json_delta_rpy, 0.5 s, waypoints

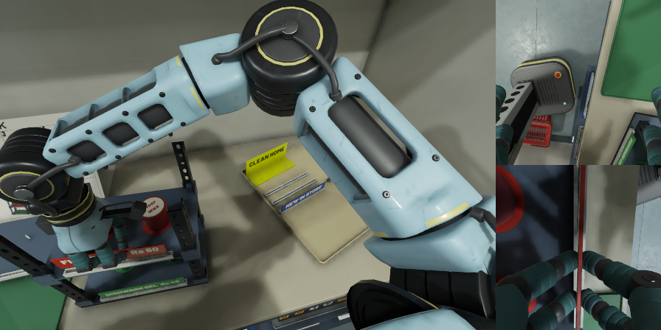R 413 70 1081, 1 2 -100, -94 34 -1, 0, tips 19 -6 131, 19 8 131, -19 7 131, -19 -7 130. L 331 405 1105, -2 -8 -100, 99 -17 0, 112, tips 19 67 131, 19 -66 131, -19 -66 131, -19 66 131. Base. Head -32 44. Camera 123 -41 1486, 61 -38 -70, -53 -85 0

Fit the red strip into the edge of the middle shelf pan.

{"right": {"position": {"x": 0.6, "y": 0.4, "z": -8.4}, "rotation": {"roll": 0.5, "pitch": -0.4, "yaw": 0.4}, "thumb": {"thumb_x": 0.0, "thumb_y": 11.0, "thumb_z": -5.6}, "index": {"index_x": 0.0, "index_y": -16.8, "index_z": -8.7}, "middle": {"middle_x": 0.0, "middle_y": -16.4, "middle_z": -8.3}, "ring": {"ring_x": 0.0, "ring_y": 14.9, "ring_z": -7.9}}, "left": {"position": {"x": -0.2, "y": 0.1, "z": 0.0}, "thumb": {"thumb_x": 0.0, "thumb_y": 0.5, "thumb_z": 0.1}, "index": {"index_x": 0.0, "index_y": 0.4, "index_z": 0.1}, "middle": {"middle_x": 0.0, "middle_y": -0.6, "middle_z": 0.1}, "ring": {"ring_x": 0.0, "ring_y": 0.0, "ring_z": 0.1}}, "base": {"forward": 0.0, "left": 0.1, "turn_left": 0.0}}
